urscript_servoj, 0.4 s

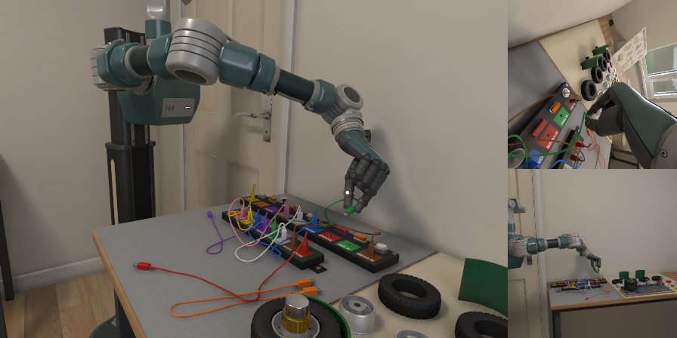R joints 94 14 -111 67 -122 86 -110, 682 -113 104, -15 -43 -89, 94 -34 1, 0, tips 12 36 125, 16 56 127, 7 45 63, -10 42 56, -22 42 51. Torso joints 639. Base. Camera 810 -708 293, -50 84 -21, 86 52 3
servoj([1.6411, 0.2464, -1.9359, 1.1703, -2.1346, 1.5003, -1.9216])
rq_move(255)
set_thumb([0.012, 0.036, 0.125])
set_index([0.016, 0.056, 0.127])
set_middle([0.007, 0.045, 0.063])
set_ring([-0.010, 0.042, 0.056])
set_little([-0.022, 0.042, 0.051])
set_torso([0.639])
set_base([0.000, 0.000, 0.0000])

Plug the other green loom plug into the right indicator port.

servoj([1.6255, 0.3143, -1.8600, 1.1922, -2.1026, 1.4923, -1.6993])
set_thumb([0.015, 0.048, 0.122])
set_index([0.018, 0.043, 0.122])
set_little([-0.021, 0.041, 0.052])
set_base([0.000, 0.000, -0.0002])
